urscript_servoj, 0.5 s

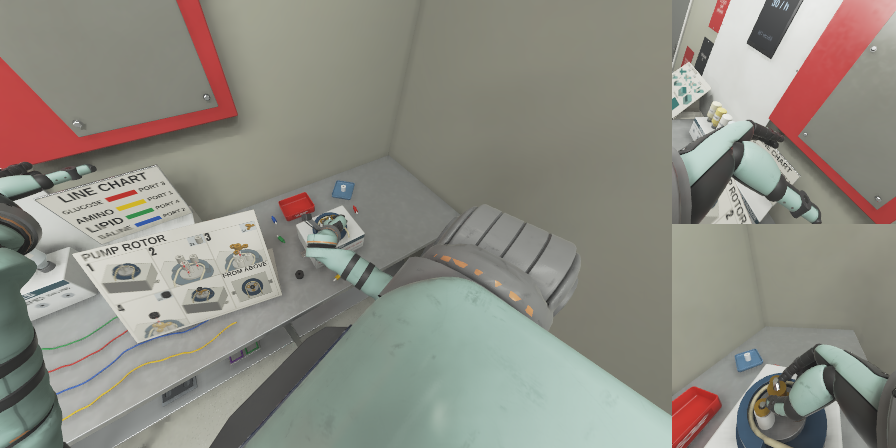R joints -6 12 -11 108 -16 -96 165, 398 -376 139, 74 -21 -64, -27 -96 0, 10, tips 13 24 104, 13 56 105, 6 37 60. L joints 43 14 -21 125 32 -103 147, 507 46 522, 62 -75 -22, -76 -65 8, 81, tips 13 10 103, 18 -89 104, 3 -89 105. Torso joints 449. Base. Head -45 52. Camera 46 -54 724, 44 -44 -79, -71 -71 0
servoj([-0.1065, 0.2081, -0.1838, 1.8826, -0.2846, -1.6732, 2.8746]) # right
rq_move(224) # right
set_thumb([0.013, 0.024, 0.104]) # right
set_index([0.013, 0.056, 0.105]) # right
set_middle([0.006, 0.037, 0.060]) # right
servoj([0.7497, 0.2428, -0.3583, 2.1841, 0.5585, -1.8022, 2.5655]) # left
rq_move(0) # left
set_thumb([0.013, 0.010, 0.103]) # left
set_index([0.018, -0.089, 0.104]) # left
set_middle([0.003, -0.089, 0.105]) # left
set_torso([0.449])
set_base([0.000, 0.000, 0.0000])
set_head([-0.7839, 0.9029])

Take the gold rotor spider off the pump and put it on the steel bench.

servoj([-0.1002, 0.2050, -0.1631, 1.9694, -0.2373, -1.7429, 2.8247]) # right
rq_move(255) # right
set_thumb([0.014, 0.035, 0.101]) # right
set_index([0.015, 0.044, 0.102]) # right
set_middle([0.006, 0.037, 0.056]) # right
servoj([0.7513, 0.2418, -0.3564, 2.1857, 0.5609, -1.8062, 2.5657]) # left
set_head([-0.7824, 0.9014])
